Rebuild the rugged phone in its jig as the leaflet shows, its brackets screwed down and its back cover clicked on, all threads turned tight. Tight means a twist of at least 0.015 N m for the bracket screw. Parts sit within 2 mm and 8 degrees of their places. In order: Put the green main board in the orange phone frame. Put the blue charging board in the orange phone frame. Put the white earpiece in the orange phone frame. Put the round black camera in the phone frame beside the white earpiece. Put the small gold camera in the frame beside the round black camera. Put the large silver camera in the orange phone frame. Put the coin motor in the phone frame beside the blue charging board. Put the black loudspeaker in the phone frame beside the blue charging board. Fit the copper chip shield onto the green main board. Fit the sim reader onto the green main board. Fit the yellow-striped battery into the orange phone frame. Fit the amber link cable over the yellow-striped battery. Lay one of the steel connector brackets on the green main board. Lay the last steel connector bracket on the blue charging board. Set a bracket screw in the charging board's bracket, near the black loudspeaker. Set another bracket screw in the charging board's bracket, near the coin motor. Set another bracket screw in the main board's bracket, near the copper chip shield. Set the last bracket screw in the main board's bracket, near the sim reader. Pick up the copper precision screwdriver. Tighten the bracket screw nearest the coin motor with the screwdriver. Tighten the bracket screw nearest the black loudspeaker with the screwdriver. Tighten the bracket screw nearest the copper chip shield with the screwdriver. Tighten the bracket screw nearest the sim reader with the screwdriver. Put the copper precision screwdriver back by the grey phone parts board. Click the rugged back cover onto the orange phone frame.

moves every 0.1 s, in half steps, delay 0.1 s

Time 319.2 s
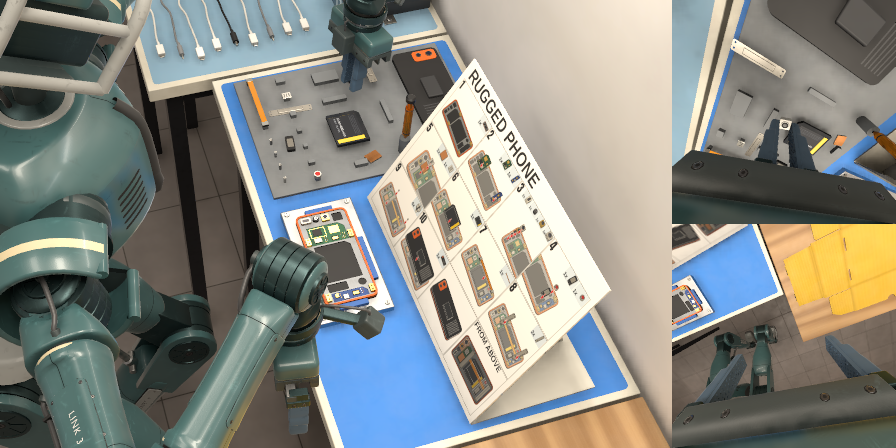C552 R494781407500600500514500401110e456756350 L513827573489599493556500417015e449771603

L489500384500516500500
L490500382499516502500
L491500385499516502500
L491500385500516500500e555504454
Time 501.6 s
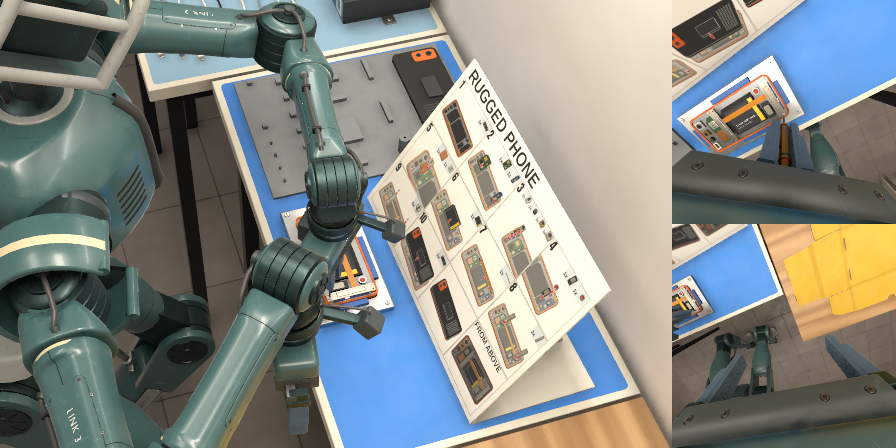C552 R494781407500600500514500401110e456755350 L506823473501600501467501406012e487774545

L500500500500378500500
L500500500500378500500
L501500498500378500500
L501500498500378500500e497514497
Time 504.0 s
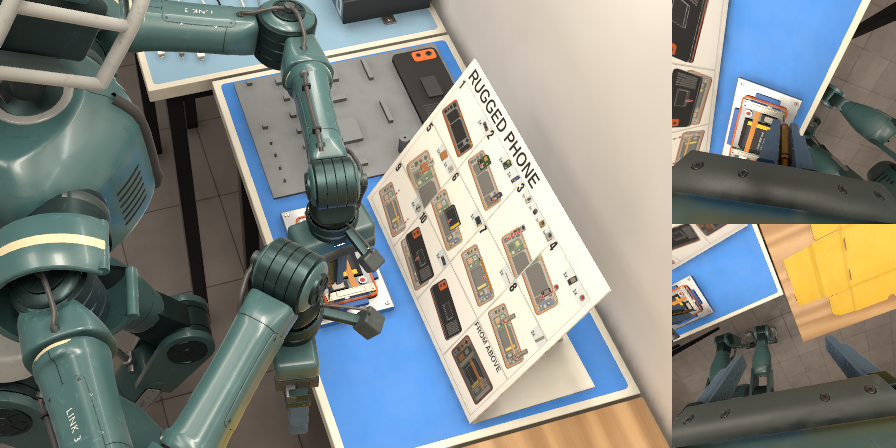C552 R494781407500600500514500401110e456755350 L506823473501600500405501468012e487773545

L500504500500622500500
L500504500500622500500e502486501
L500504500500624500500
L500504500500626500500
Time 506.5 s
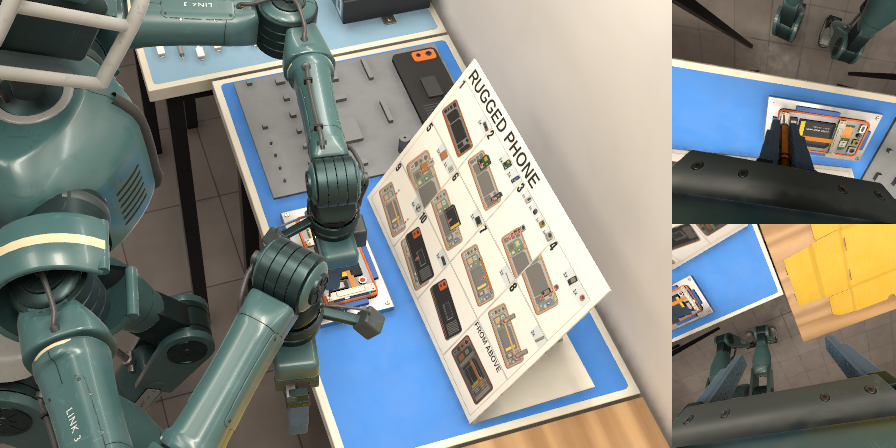C552 R494781407500600500514500401110e456755350 L506823473500600500465500594012e488768546

L500498500500378500500e499504502
L500500500500378500500
L500500500500380500500
L498500499500378500500
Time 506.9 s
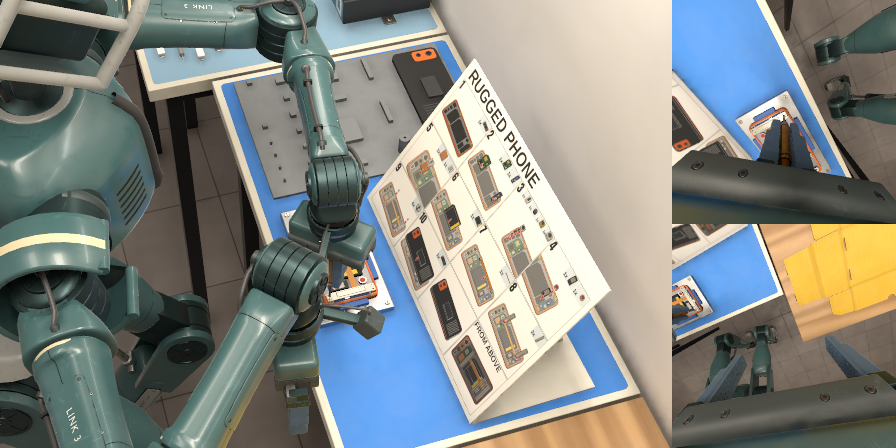C552 R494781407500600500514500401110e456755350 L506823473500600500405500532012e488770546

L500500500500378500500
L500500500500378500500e499510497
L500500500500378500500
L500500500500380500500
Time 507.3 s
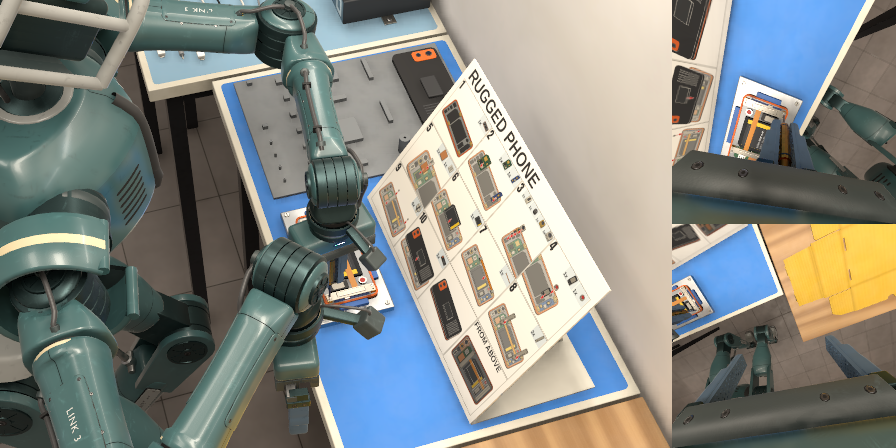C552 R494781407500600500514500401110e456755350 L506823473501600500416501446012e488772546

L500500500500378500500e499508497
L500500500500378500500
L501500498500380500500
L499500497500378500500
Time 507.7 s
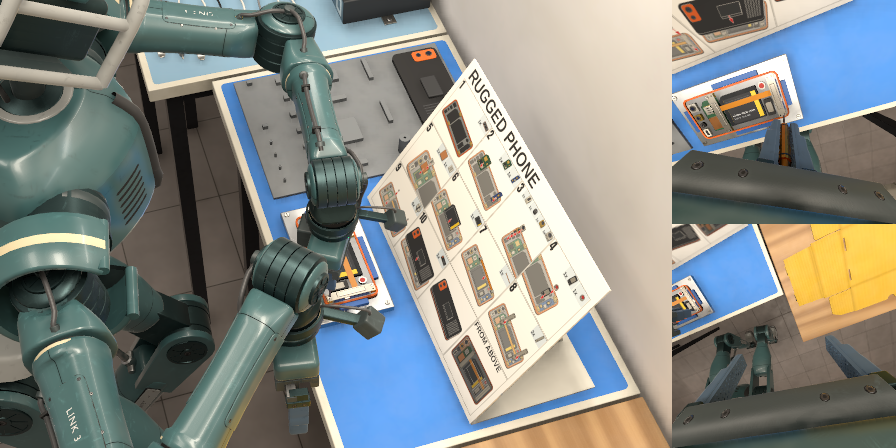C552 R494781407500600500514500401110e456755350 L506823473501600500489501401012e487774545

L500500500500378500500
L500500500500378500500e498510499
L500500500500380500500
L500500500500380500500
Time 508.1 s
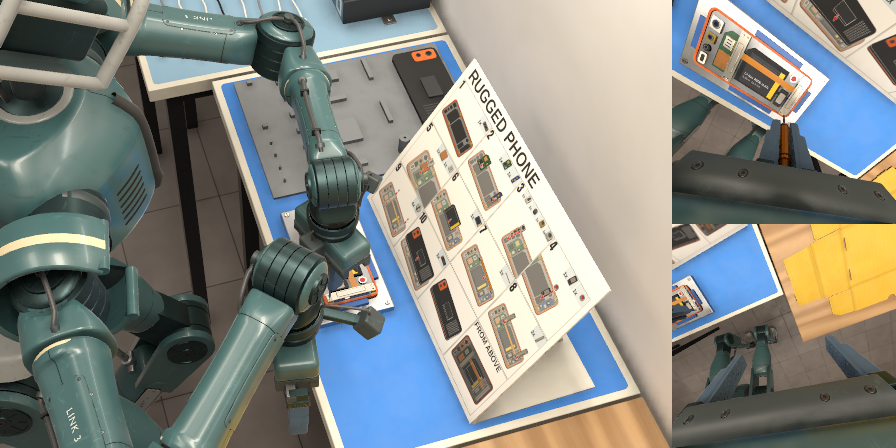C552 R494781407500600500514500401110e456755350 L506823473501600501571500429012e487778544

L500500500500380500500
L500500500500386500500
L500504500500428500500e492526492
L500508500501472498500
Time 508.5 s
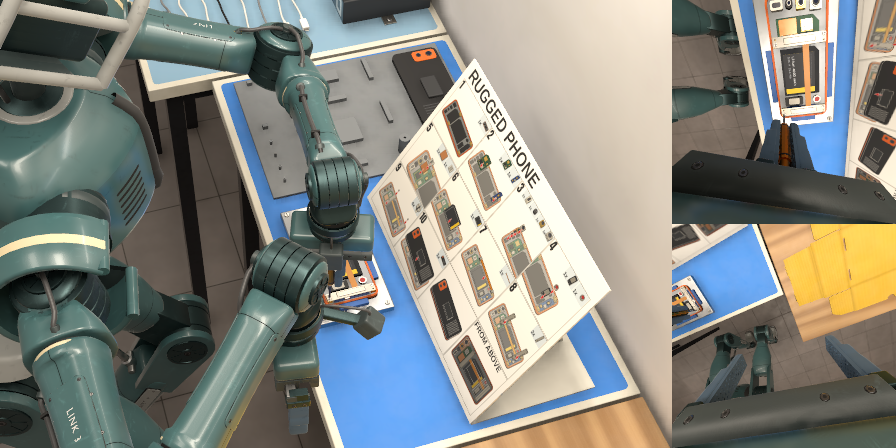C552 R494781407500600500514500401110e456755350 L506823473500600500600500504012e486782543

hold
L500504500500500500500
hold
hold
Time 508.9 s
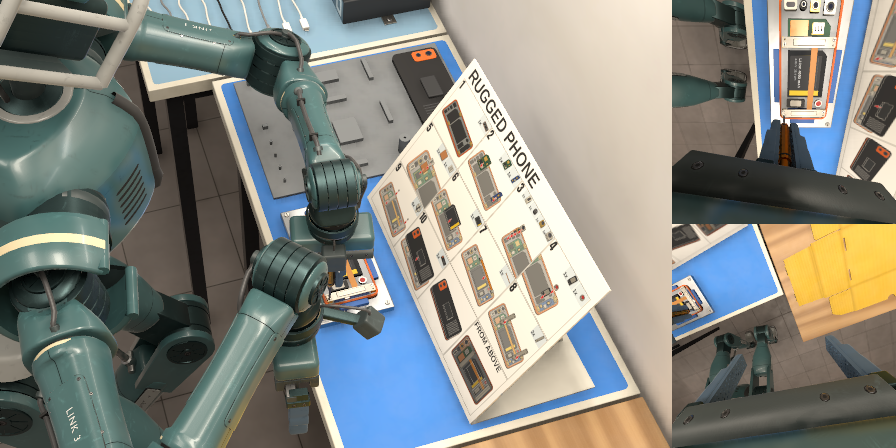C552 R494781407500600500514500401110e456755350 L506824473501600501600499509012e485785543

L500502500500550500500
L500502500500600500500
L500502500500618500500
L500502500500620500500e506478507
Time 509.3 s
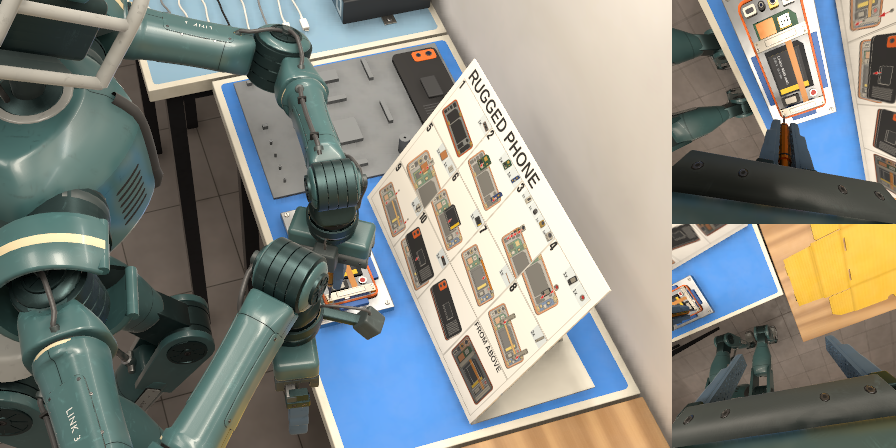C552 R494781407500600500514500401110e456755350 L506824473501600501593500464012e485783543

L500502500500622500500
L500502500500620500500
L500502500500622500500
L500502500500622500500e505480504
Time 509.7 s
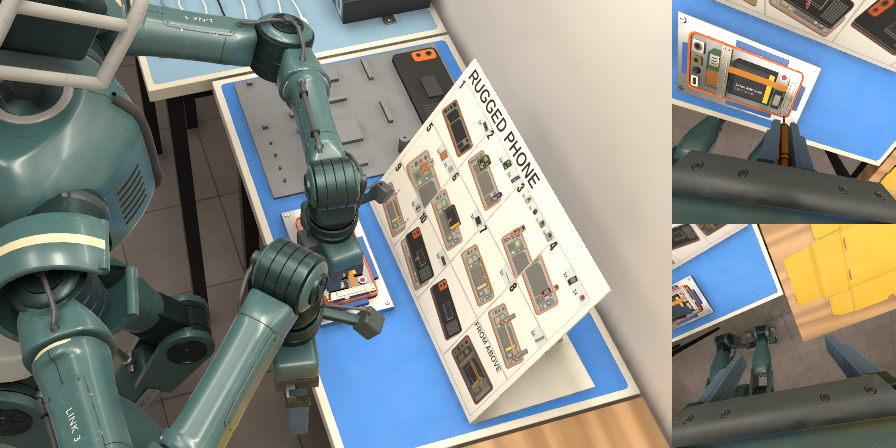C552 R494781407500600500514500401110e456755350 L506824473501600500519500402012e486778545

L500502500500620500500
L500502500500620500500
L500502500500622500500
L500502500500622500500e503480503
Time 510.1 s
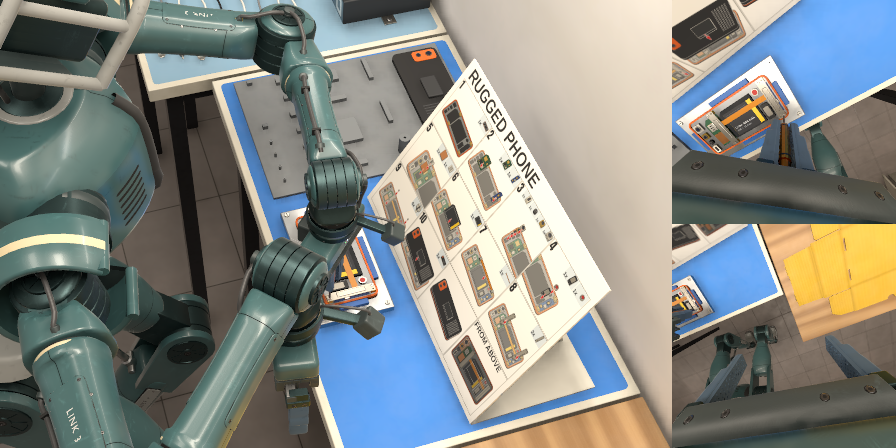C552 R494781407500600500514500401110e456755350 L506824473501600500445500416012e487775545

L500502500500622500500
L500502500500616500500
L500502500500588500500
L498502499500558500500
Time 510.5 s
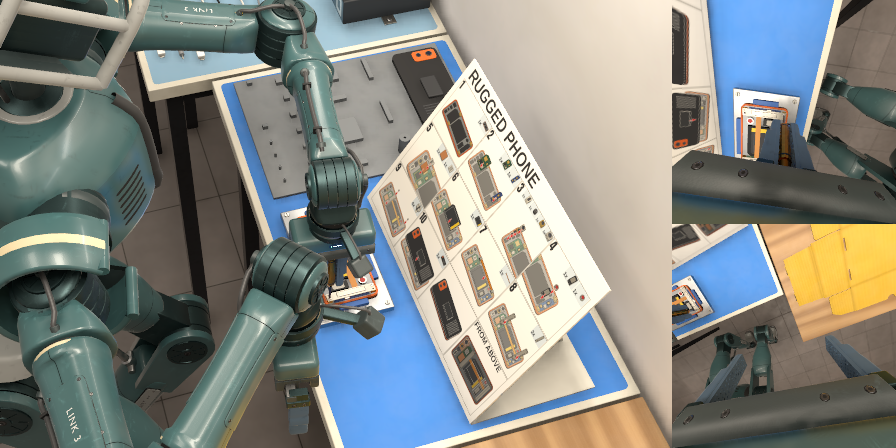C552 R494781407500600500514500401110e456755350 L506824473501600500401501486012e488772546

L498502499500544500500
L500502500500540500500
L500502500500540500500
L500502500500546500500
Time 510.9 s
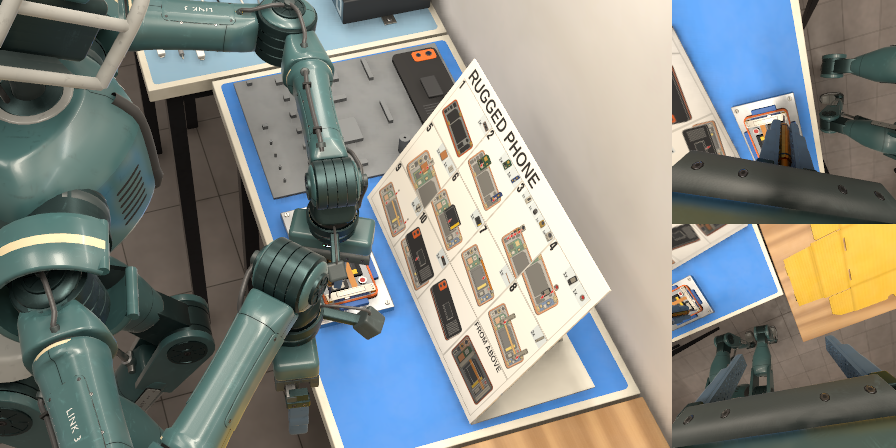C552 R494781407500600500514500401110e456755350 L506824473501600500403501523012e488771546

L500502500500572500500
L500502500500602500500e502486501
L500502500500616500500
L500502500500622500500
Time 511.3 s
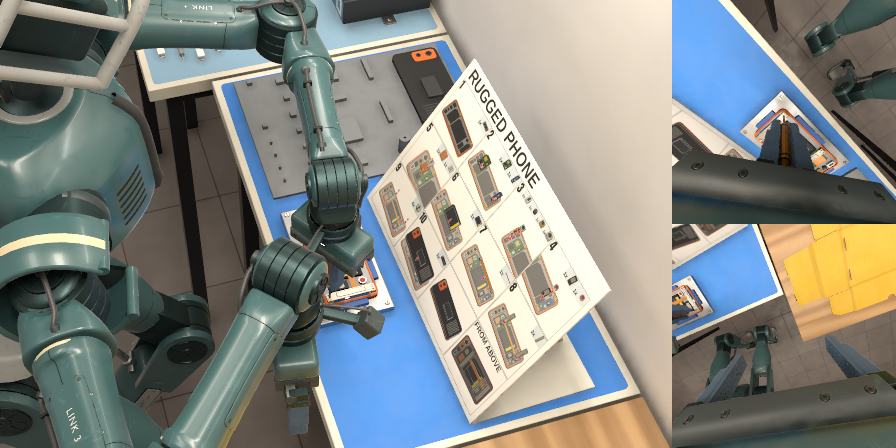C552 R494781407500600500514500401110e456755350 L506824473501600500430500572012e488770546

L500502500500620500500
L500502500500620500500
L500502500500620500500e502490496
L500502500500622500500
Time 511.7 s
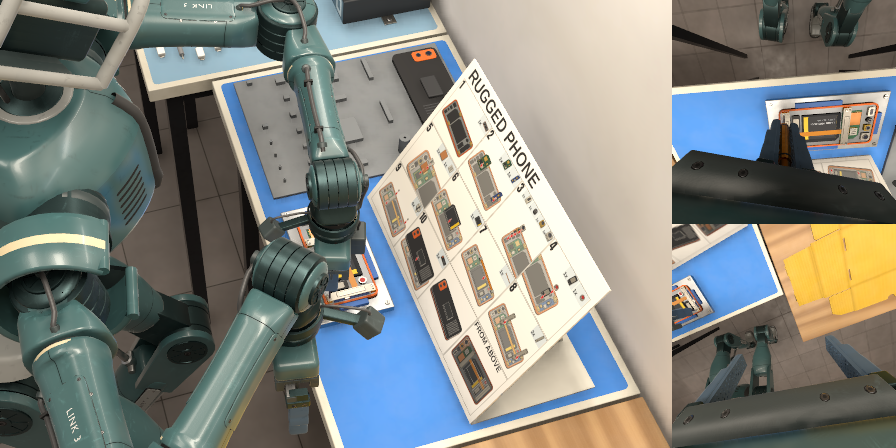C552 R494781407500600500514500401110e456755350 L506824473500600500511500599012e488769546

L500502500501622498500
L500502500501612498500
L500502500500572500500
L500502500500528500500
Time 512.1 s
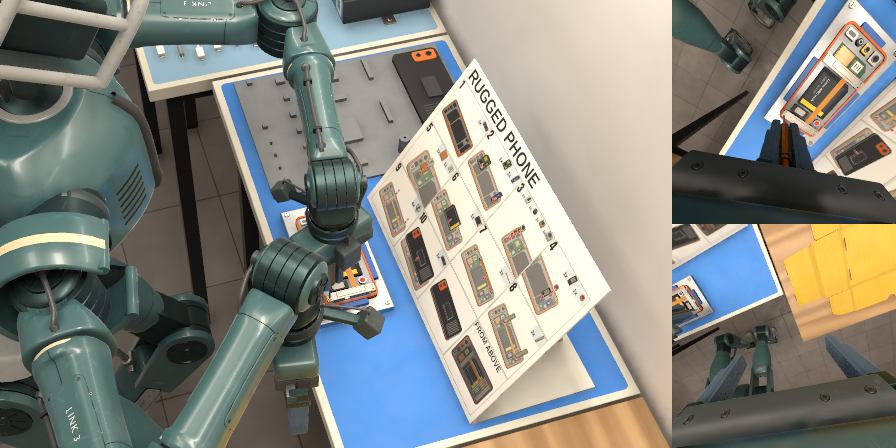C552 R494781407500600500514500401110e456755349 L506824473501600501581499559012e488767546

hold
hold
L500498500
L500494500500490500500
L500494500500450500500e502494496
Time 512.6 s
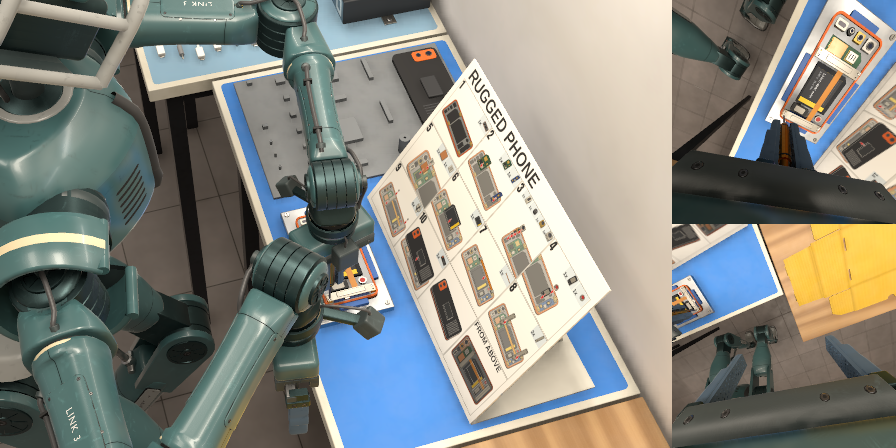C552 R494781407500600500514500401110e456755349 L506824473501600501584499554012e488767546

L500496500500406500500
L500498500500384500500
L500500500500380500500
L500500500500378500500e499502502
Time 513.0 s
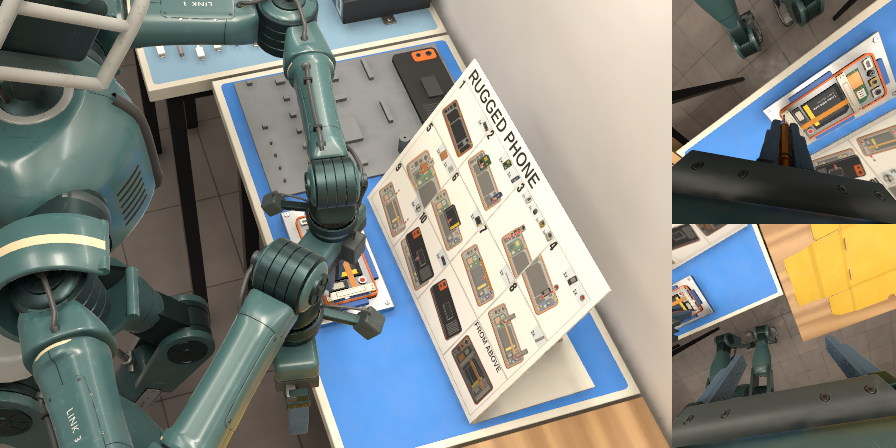C552 R494781407500600500514500401110e456755350 L506823473501600501541499591012e488767546

L500500500500380500500
L500500500500380500500
L500502500500380500500
L502500501500378500500
